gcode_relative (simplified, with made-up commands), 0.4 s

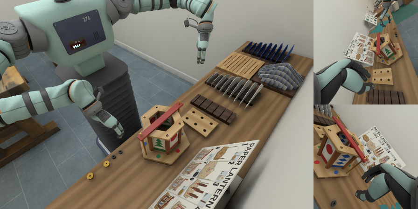R 416 -142 185, 1 -2 -100, 98 19 1, 30, tips 13 18 104, 20 61 105, 5 61 105. L 458 327 291, 0 0 -100, -64 76 0, 13, tips 13 -27 104, 18 -52 106, 4 -52 105. Base. Camera 785 -234 689, -51 44 -74, 70 71 -7

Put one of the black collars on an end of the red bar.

T1 G91 G1 X-21.2 Y-44.9 Z-67.8 A0.9 B0.5 C5.5 S30.3
T2 G91 G1 X-0.3 Y-0.9 Z0.4 A0.0 B0.0 C0.0 S12.9
